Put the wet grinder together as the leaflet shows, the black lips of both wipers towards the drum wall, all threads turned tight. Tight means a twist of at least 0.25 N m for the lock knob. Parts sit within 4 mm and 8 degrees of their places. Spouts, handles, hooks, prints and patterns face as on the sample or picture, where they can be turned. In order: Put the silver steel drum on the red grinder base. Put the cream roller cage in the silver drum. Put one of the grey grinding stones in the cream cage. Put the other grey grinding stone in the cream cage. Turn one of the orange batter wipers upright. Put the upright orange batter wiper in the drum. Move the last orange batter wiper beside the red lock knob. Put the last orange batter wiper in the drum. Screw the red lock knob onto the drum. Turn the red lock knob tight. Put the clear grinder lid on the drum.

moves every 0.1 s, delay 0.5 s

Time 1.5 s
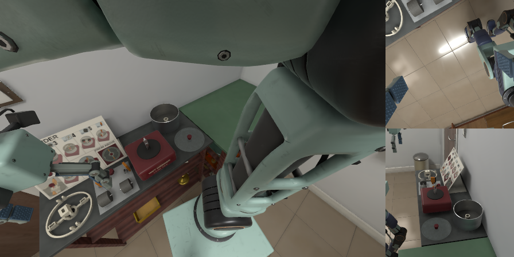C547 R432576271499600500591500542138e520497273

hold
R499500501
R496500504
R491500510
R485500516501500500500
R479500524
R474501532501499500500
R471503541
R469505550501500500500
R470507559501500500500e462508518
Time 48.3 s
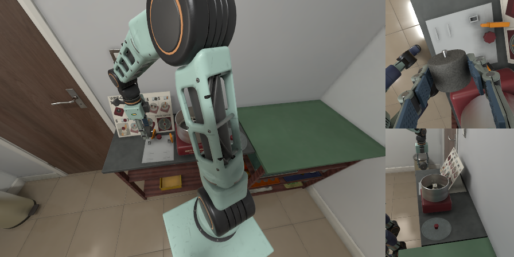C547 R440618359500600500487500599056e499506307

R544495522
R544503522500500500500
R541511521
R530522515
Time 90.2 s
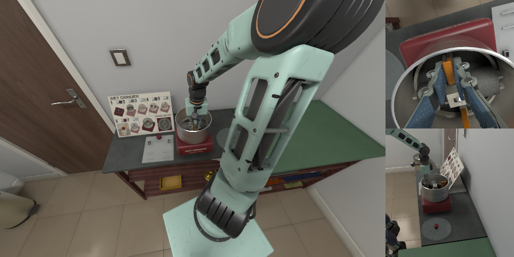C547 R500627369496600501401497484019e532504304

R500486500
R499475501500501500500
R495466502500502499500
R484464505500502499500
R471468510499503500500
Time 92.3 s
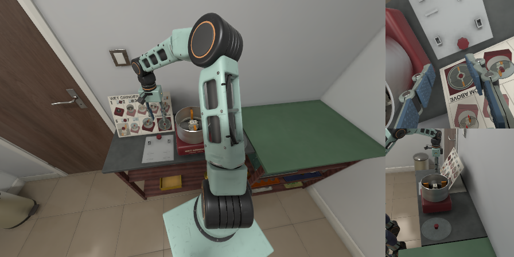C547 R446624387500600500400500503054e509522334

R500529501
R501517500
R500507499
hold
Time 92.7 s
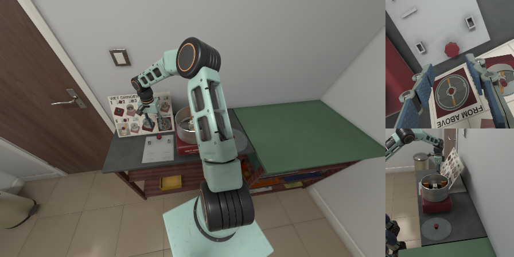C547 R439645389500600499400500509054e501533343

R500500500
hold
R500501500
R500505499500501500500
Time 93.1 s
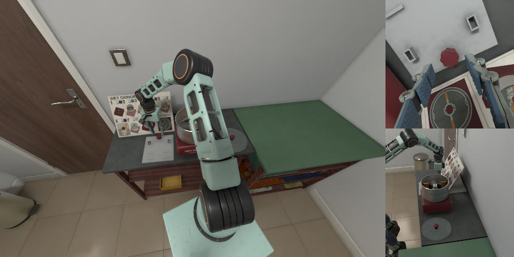C547 R438658390500600500400500510054e498540347

R500510499
R499516499
R499519499
R500517499
R501512500
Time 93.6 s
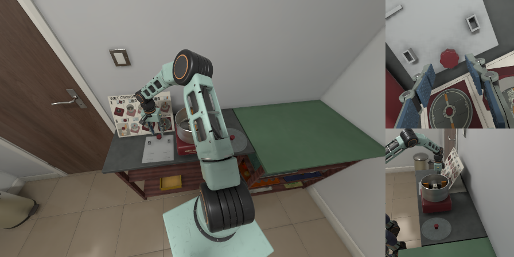C547 R438659389500600500400500510054e498540347

R500506500
hold
R500500500
R500500500500500500460
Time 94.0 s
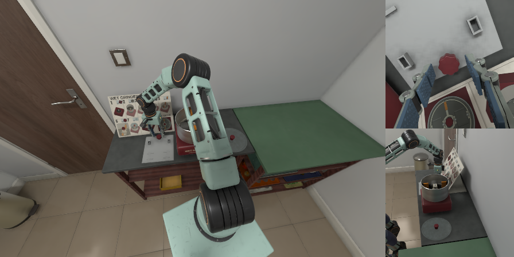C547 R438665389500600500401500510054e496543348

R500500500500500500460
R500500500500500500460
R500500500500500500460
hold
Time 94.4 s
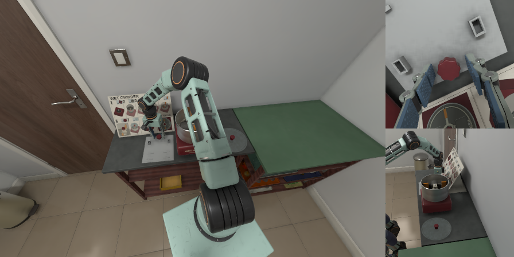C547 R438669389500600500401500510054e495545349

hold
hold
hold
R500493500
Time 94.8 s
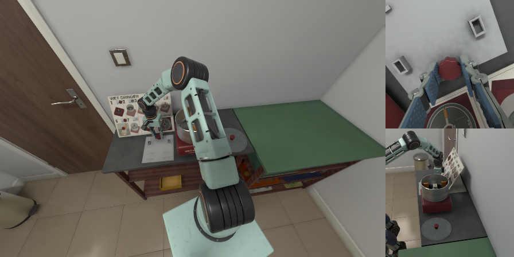C547 R438669389500600500401500510034e495545349

R500484500
R501471500
R501459500
R502451500500501500500
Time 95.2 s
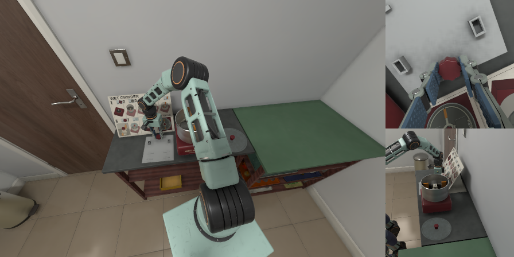C547 R438669389500600500401500510033e495545349

R504448499499502500500
R507446499
R509448499499501500500
R514449499500502500500
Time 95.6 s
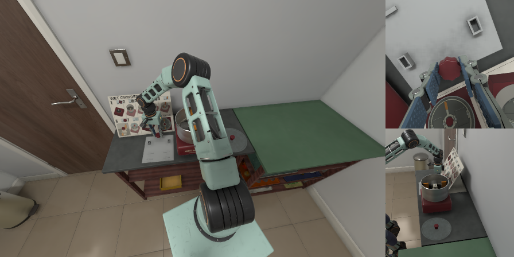C547 R438662389500600500401500510033e497541347

R520451498500503499500
R527455497499503499500
R534460498499502500500
R542471497499502500500
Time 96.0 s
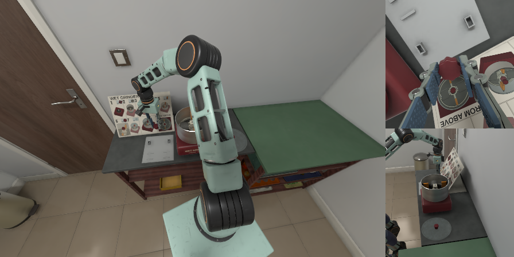C547 R440639389500600500401500512033e502529340

R547481495499502500500e526484478
R552490495499502500500
R554498496499502499500
R554503496499502499500
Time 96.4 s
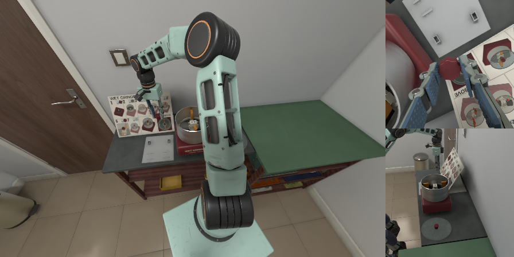C547 R449617388500600500401500516033e510519331

R552505495
R546511496500501500500
R538517497
R521519499
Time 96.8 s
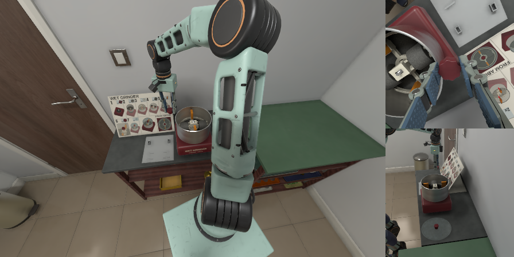C547 R469608387499600500402499518033e521511320

R505515500
R499509500
hold
hold
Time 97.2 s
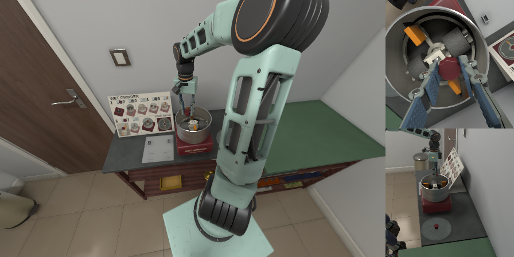C547 R492610385500600500402500520033e528507312

hold
R501502500
R501505499501500501500
R501506499501500502500
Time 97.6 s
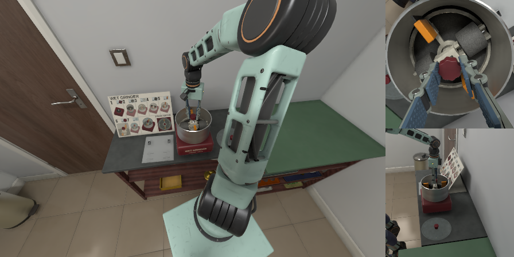C547 R497617385500600500402500521033e530508313

R500506500
R500506500
R500506500
R500505500
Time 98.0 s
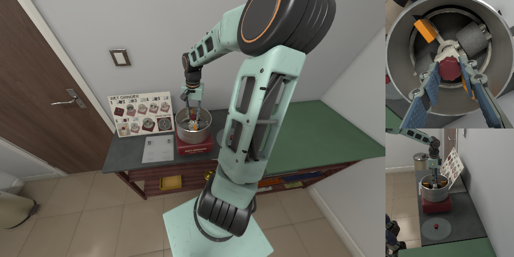C547 R497618385500600500402500521033e530508313

R500505500
R500504500
hold
hold
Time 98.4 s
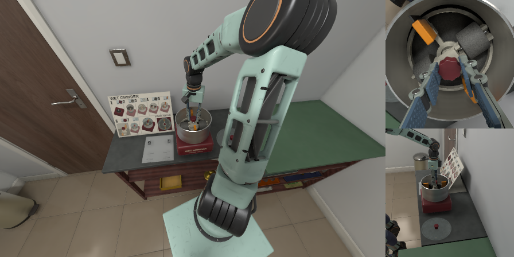C547 R497620385498600501402498521033e531508313

R501501500500517501500
R501501500500534501500
R501501500500545500500
R501500500500552500500
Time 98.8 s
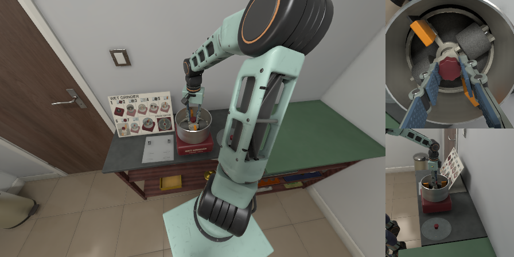C547 R497622385499600501402499520033e531509315

R501500500500555501500
R501500500500555501500
R501500500500555500500
R500500500500555500500
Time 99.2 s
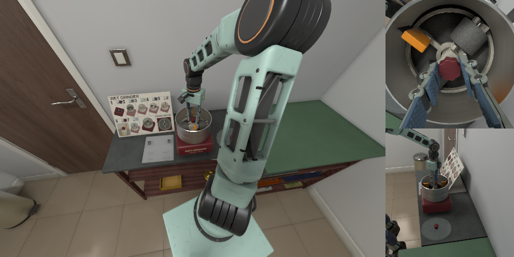C547 R497622385499600501414499551033e529508314

R500500500500555500500
R500499500500554501500
R500499500500554501500
R500499500499554501500
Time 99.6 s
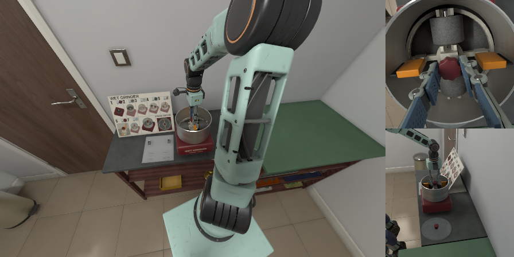C547 R497622385498600501479499598033e524507313

R499499500499554501500
R499499500499554501500
R499499500499555501500
R499499500499555501500
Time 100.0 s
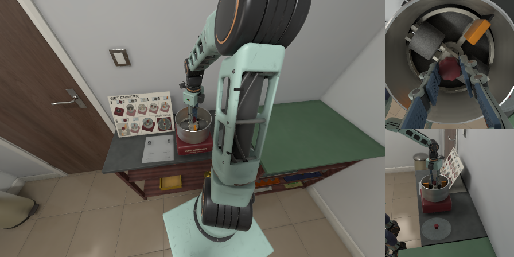C547 R497622384499600501559500581033e520506311

R499499500499554502500
R499498501499554502500
R499498501500555502500
R499498501500554501500
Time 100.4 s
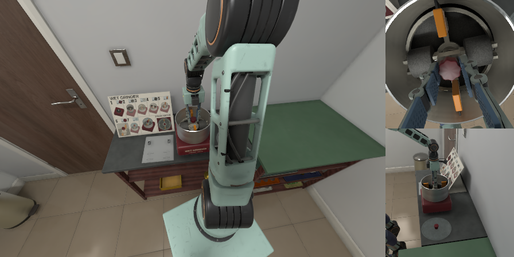C547 R497622385499600501599501511033e515506310

R499498501500554501500
R499498501500554501500e497500498
R499498501500554501500
R499498501500554501500
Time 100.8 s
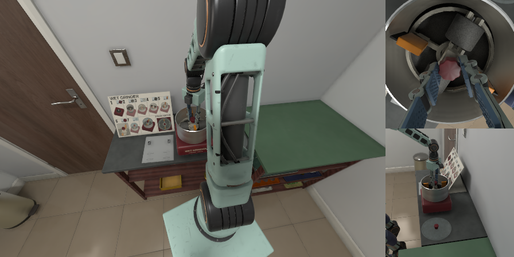C547 R497623384499600500575501434033e512506310

R499498502500547501500
R499498502500540502500
R499498502500523502500
hold
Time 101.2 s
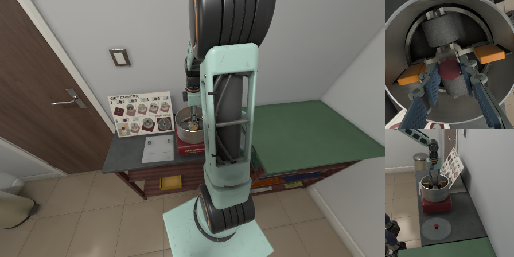C547 R498622384499600501502501400033e509506310

hold
R499498502500500501511
hold
hold
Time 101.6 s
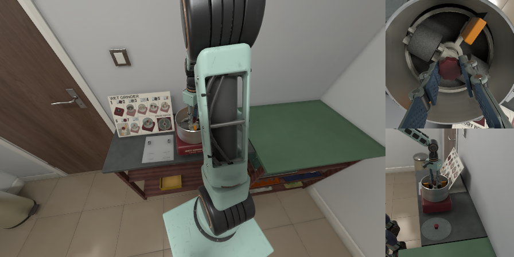C547 R498623385499600501441500419033e506506309

hold
R500500499500498501500
R500500499500491500500
R500500499500482500500
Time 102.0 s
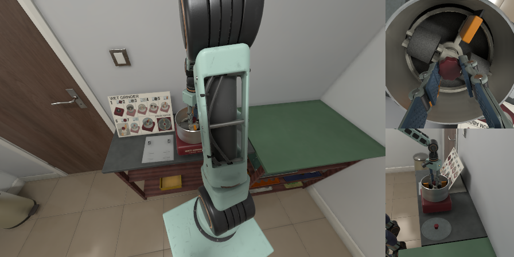C547 R497622385499600501438500421037e506506309

R500500500500469500500
R501500500501456500500
R500500500501450500500
R500500499501450500500
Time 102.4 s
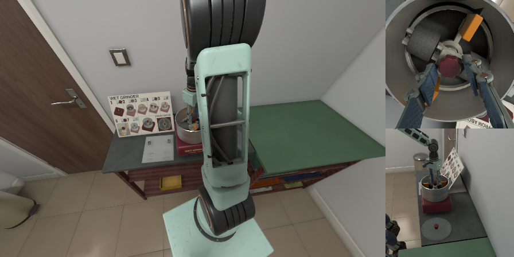C547 R497622385498600501441500419044e506506309

R500501500501450499500
R500501500500449499500
R500500500500450500500
R500500500500450500500
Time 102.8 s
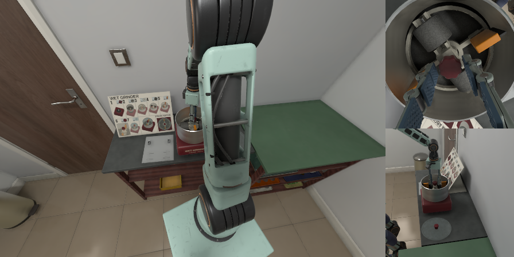C547 R497622385498600501490501400044e508506309

R501500500501449500500
R500500500501450500500e511500502
R500500500500451500500
R500500500500449500500
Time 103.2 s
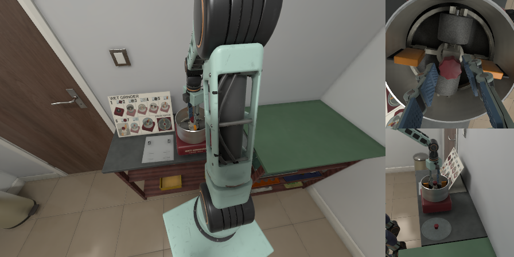C547 R497622385499600501562501422044e511506310

R500501500501450500500
R500500499501450500500
R500500500500449500500
R500500500500449500500
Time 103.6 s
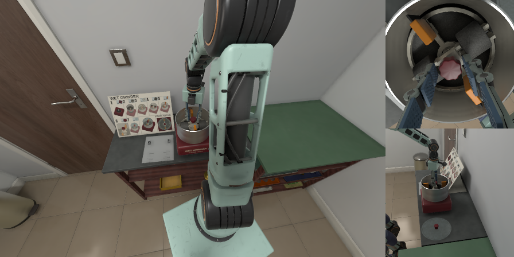C547 R497622385498600501599502488044e514506310

R500500500501450500500
R500500500501449500500
R500501500501450499500
R500501500500450500500
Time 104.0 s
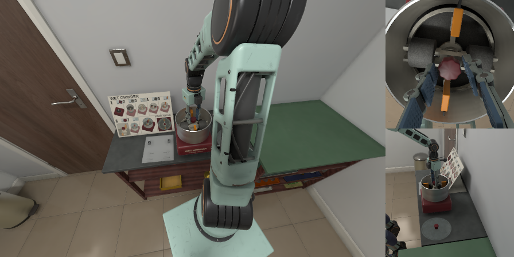C547 R497622385498600501579501561044e518506311

R500500500500450500500
R501500500500449500500e513502503
R501500499500450500500
R500500500501450500500
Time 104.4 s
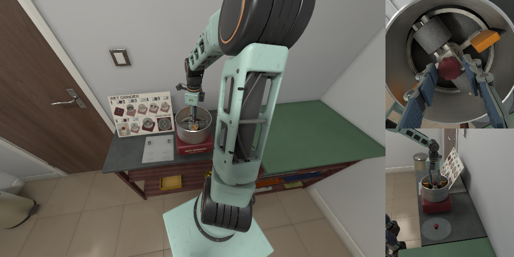C547 R497622385498600501514499599044e521506312

R499501500501449500500
R500501500500453500500
R501500500500471500500
hold
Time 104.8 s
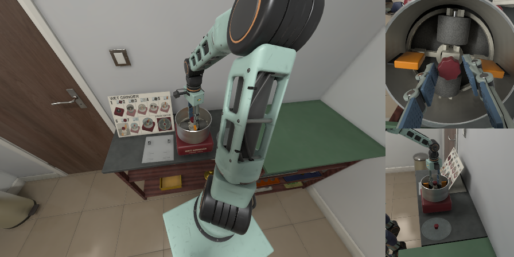C547 R497622385498600501442499581044e525507313

R499500500500499500500
R500500500500500500479
hold
R500500500
